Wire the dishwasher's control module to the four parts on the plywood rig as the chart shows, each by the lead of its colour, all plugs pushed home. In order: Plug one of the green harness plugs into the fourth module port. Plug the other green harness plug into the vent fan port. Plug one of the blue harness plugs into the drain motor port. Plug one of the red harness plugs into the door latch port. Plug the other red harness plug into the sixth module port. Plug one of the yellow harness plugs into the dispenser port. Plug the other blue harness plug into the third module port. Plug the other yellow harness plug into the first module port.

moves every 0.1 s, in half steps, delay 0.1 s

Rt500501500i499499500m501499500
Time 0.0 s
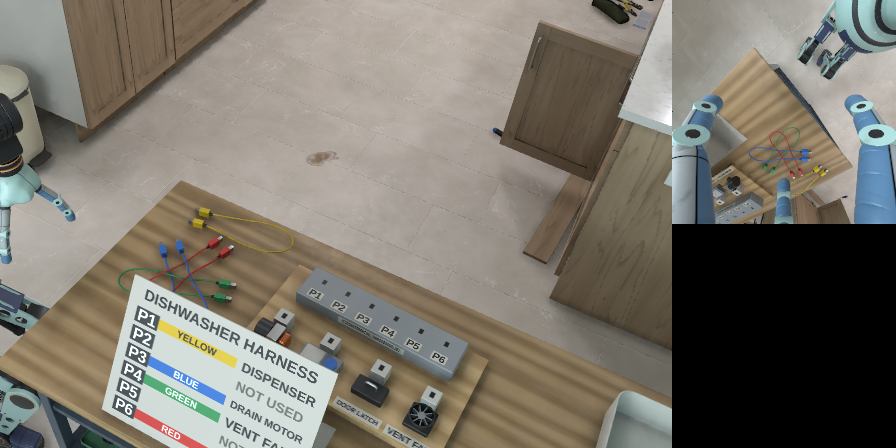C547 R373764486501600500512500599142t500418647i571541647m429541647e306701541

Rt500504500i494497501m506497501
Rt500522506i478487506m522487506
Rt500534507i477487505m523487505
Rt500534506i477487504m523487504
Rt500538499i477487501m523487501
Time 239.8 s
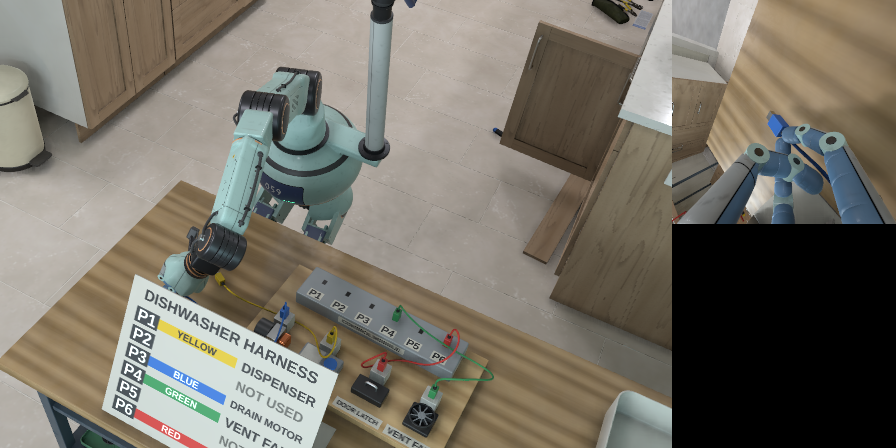C547 R435812491449584517576554463013t500528602i507503643m493503643e480751564

R570400503470492464500t500500499
R583412504469490458500
R595428504470488455500
R605448502473490453500
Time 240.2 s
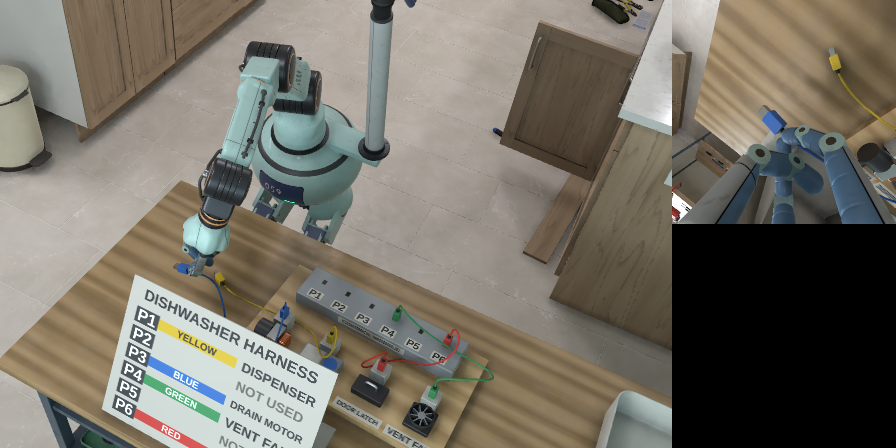C547 R452792491473596493589522461011t500528601i506503643m494503643e482730579

R613462502475490452500
R613476502476492451500t500500501
R572488502486496466500
hold
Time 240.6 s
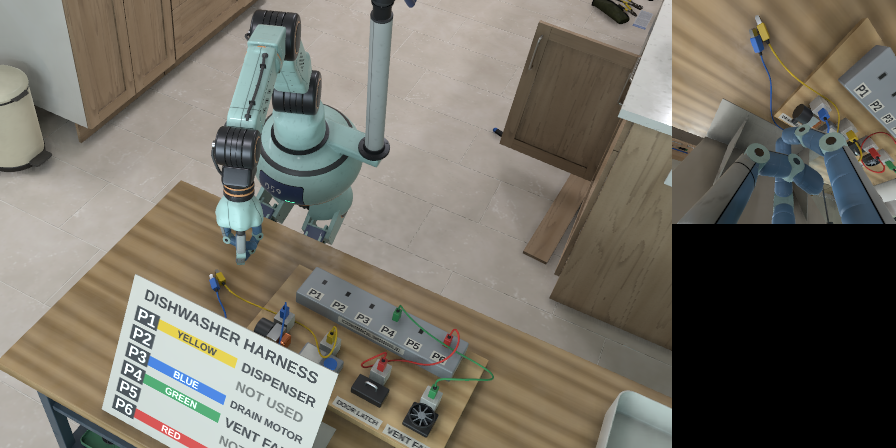C547 R476784491506597475593486466012t500528602i506503643m494503643e484718592

hold
hold
Rt500500499
R500500500i509506504m491506504
R500500500
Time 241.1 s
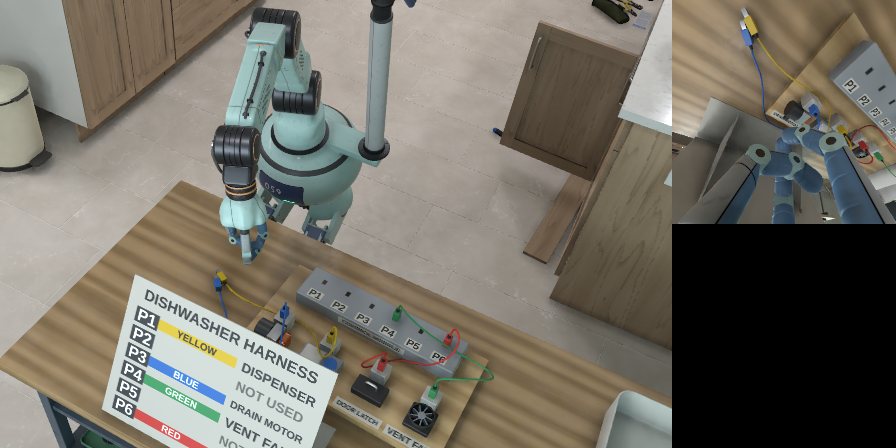C547 R477784491509596474593482467011t500528602i506503643m494503643e484717593

hold
hold
Rt500500501
hold
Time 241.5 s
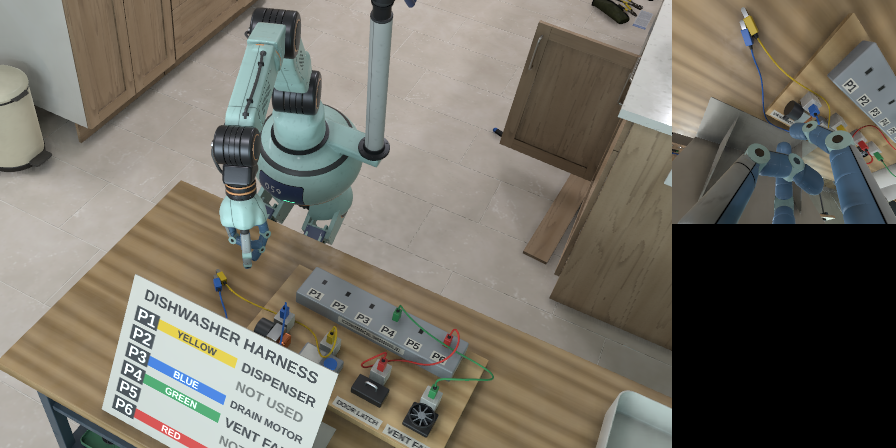C547 R477784491509596474593482467025t500528602i515508646m485508646e484717593

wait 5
B500504500
B500510500
B500516500
B500522500
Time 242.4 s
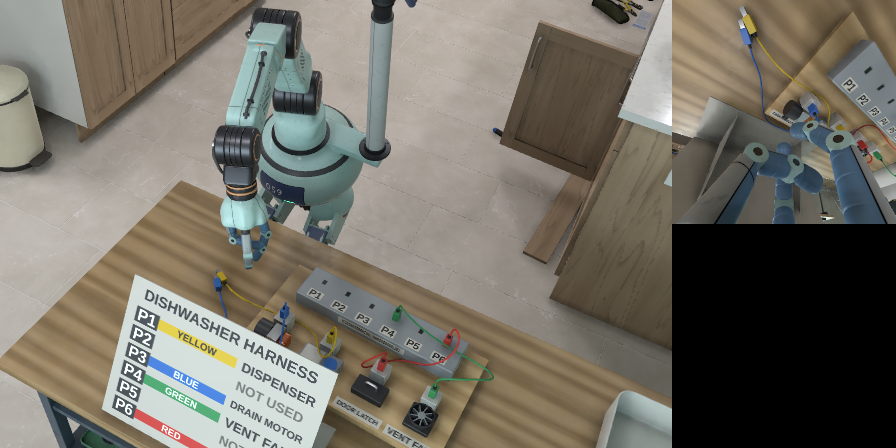C547 R479784491509596474593482467025t500528602i515508646m485508646e485717592

B500526501
B500530501
B500533501
B500535500
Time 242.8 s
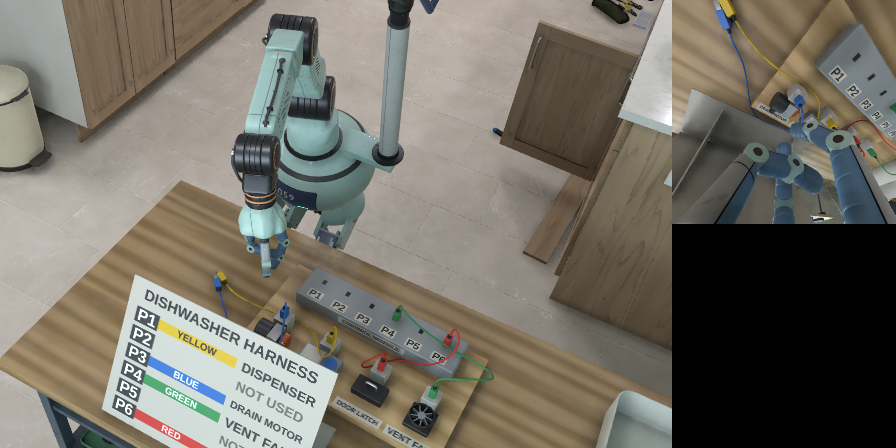C547 R489784486509596474593482467025t500528602i515508646m485508646e495717587

B500535500
B500535500
B500533501
B499531501
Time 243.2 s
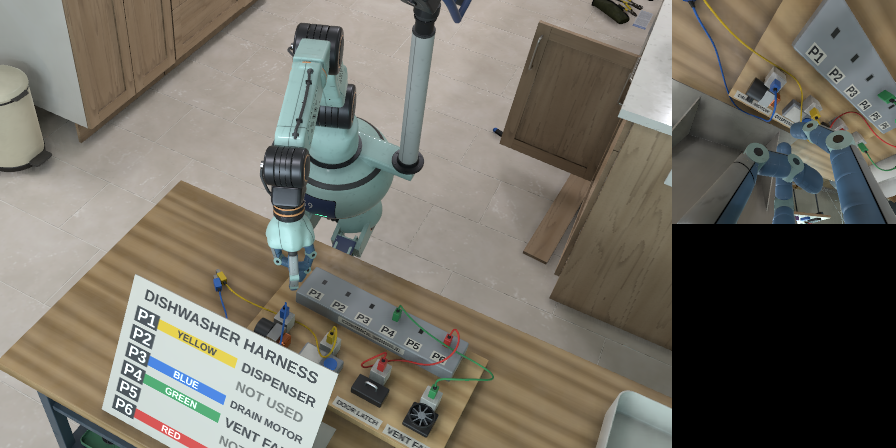C547 R503784478509596474593482467025t500528602i515508646m485508646e509717580

B499527501
B500522500
B500517500
B500512500
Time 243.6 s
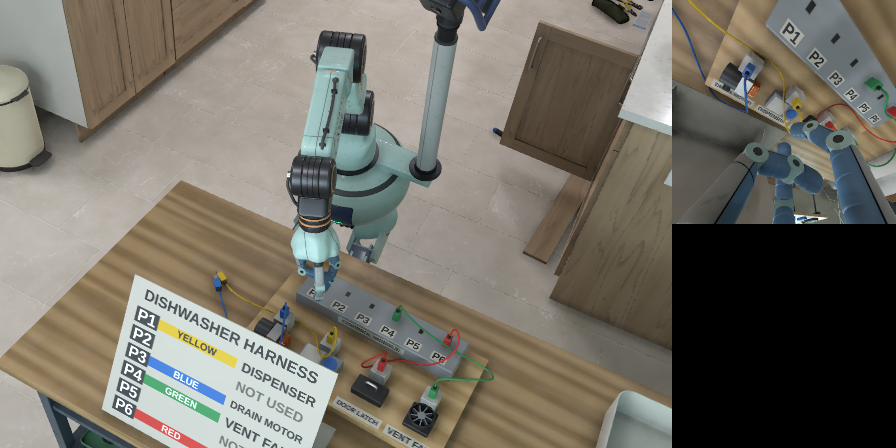C547 R514784473509596474593483467025t500528602i515508646m485508646e520717575

hold
hold
hold
hold
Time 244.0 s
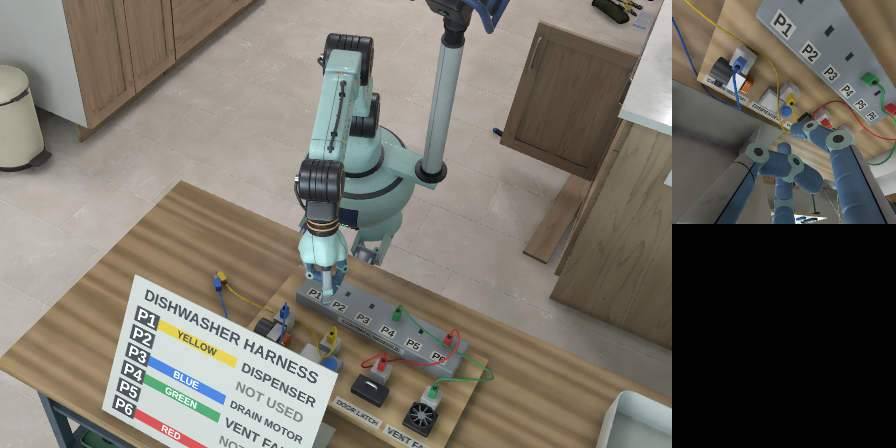C547 R517784472509596474593482467025t500528602i515508646m485508646e523717573

hold
hold
hold
R467500516507508503500
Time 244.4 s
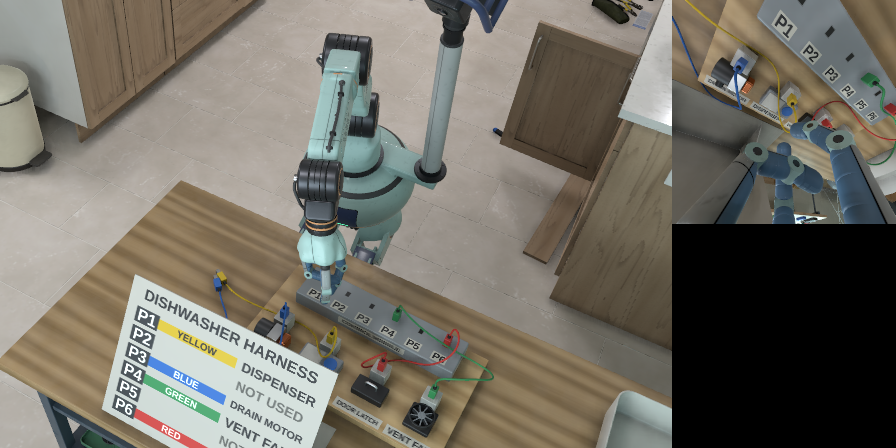C547 R516784472509596474593482467025t500528602i515508646m485508646e522717574

R435500532511518507500
R411498542518528510500
R399500547523534514500
R398502548528540518500
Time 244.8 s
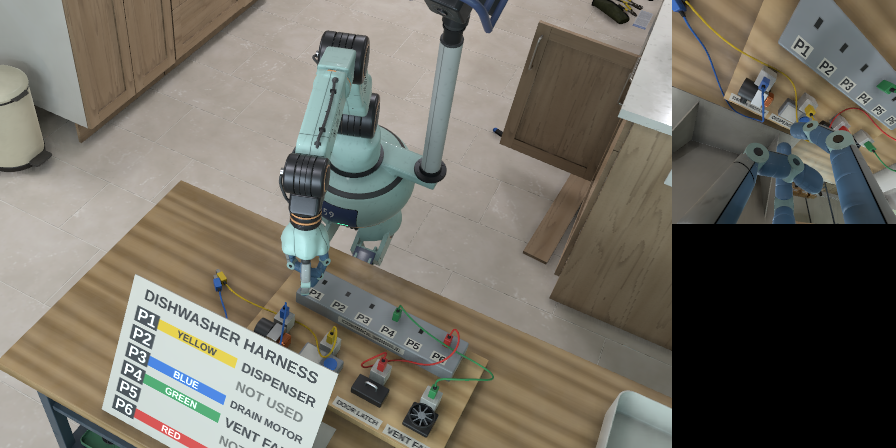C547 R504784478503598481589489455025t500528602i515508647m485508646e520717574

R398504548532544520500
R399514547534546524500
R403530542537546524500
R420556534539546525500
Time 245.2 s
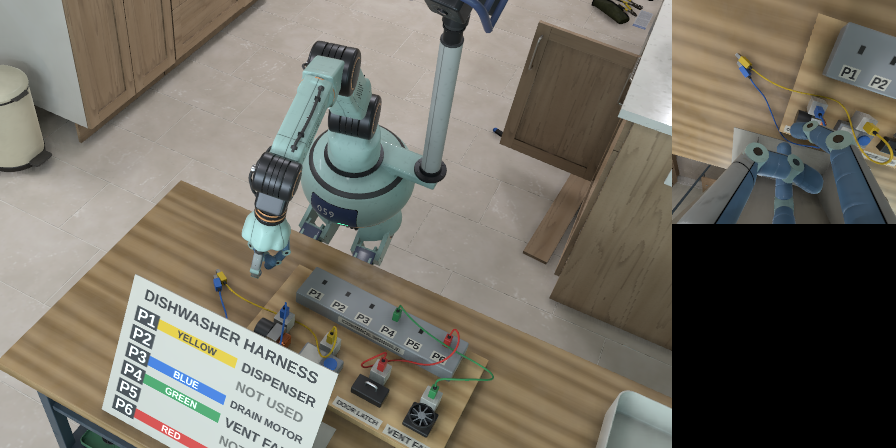C547 R482785489487599505570513430025t500528602i515508647m485508646e515723569

R433584528542544526500
R453600520541536524500
R466608514537528522500
R479602511531520516500
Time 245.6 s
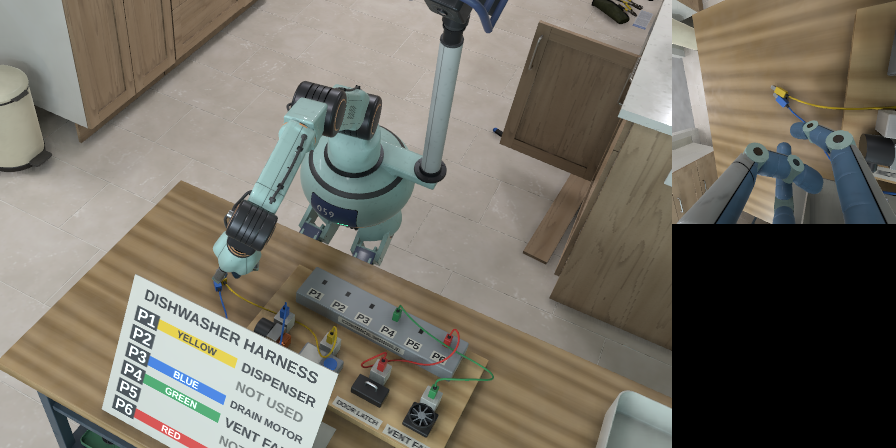C547 R467801496478589539541545420026t500528602i515508647m485508646e509741554

R486590511524512508500
R490574511517506504500
R494552509510502501500
R499526506
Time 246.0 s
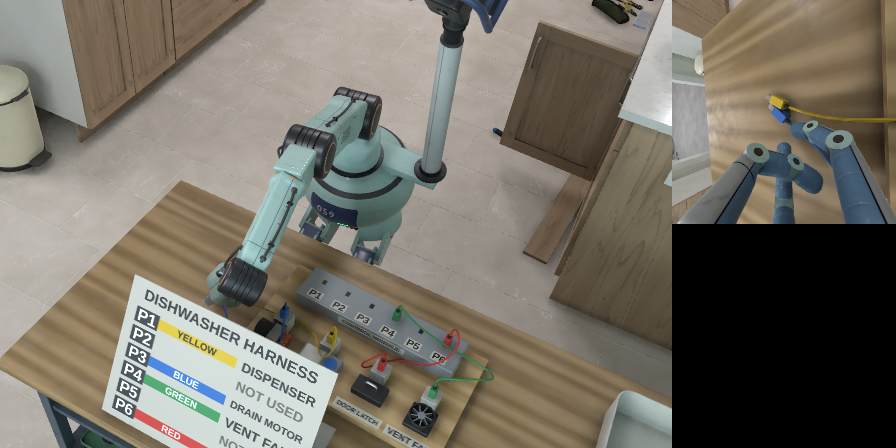C547 R463821499476579557529562427025t500528602i515508647m485508646e506759545

hold
hold
hold
hold
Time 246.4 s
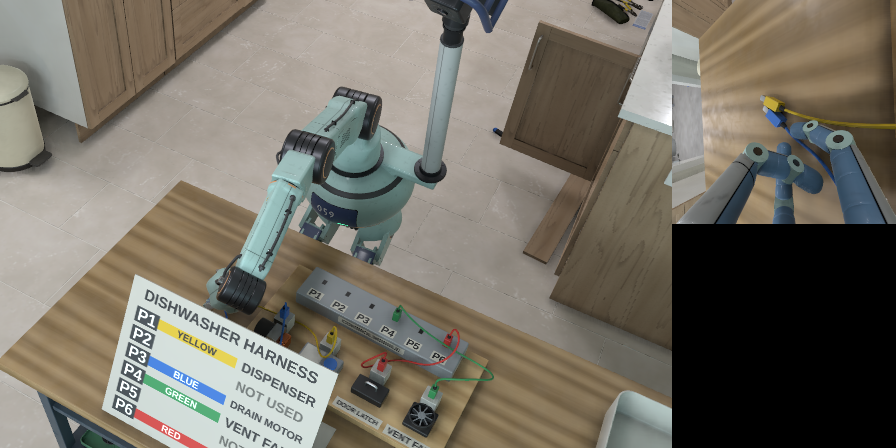C547 R463824500477578559528563428026t500528602i515508647m485508646e505761544

hold
hold
R494504506500502500500
R488506515502504499500
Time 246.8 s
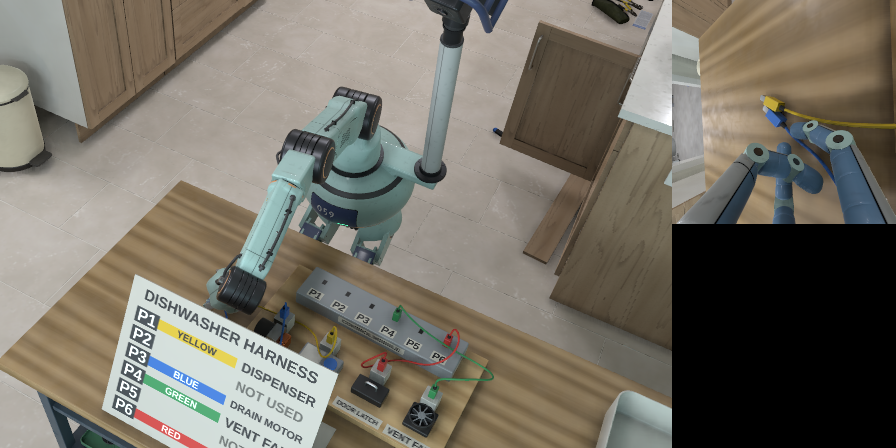C547 R463824500477578559528563428025t500528602i515508647m485508646e505761544

R485506517502506499500
R486506516
R492510510500502500500
R498512504
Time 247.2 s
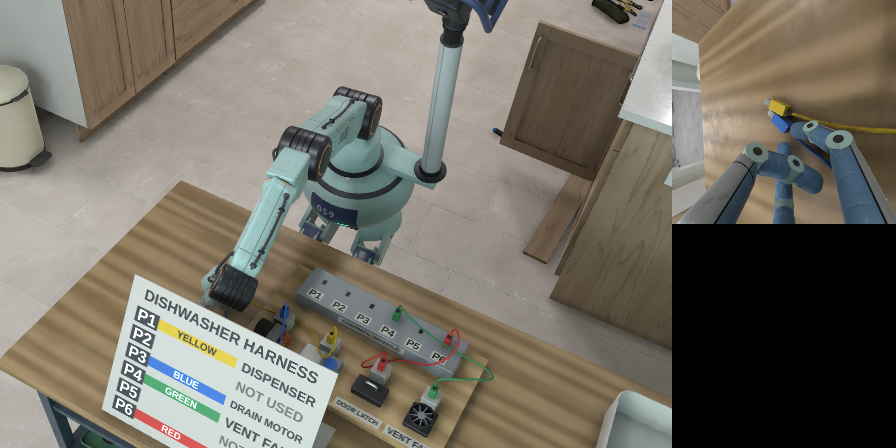C547 R460825503479577560526563427025t500528602i515508647m485508646e503760545

R500514500
R500510500
hold
hold
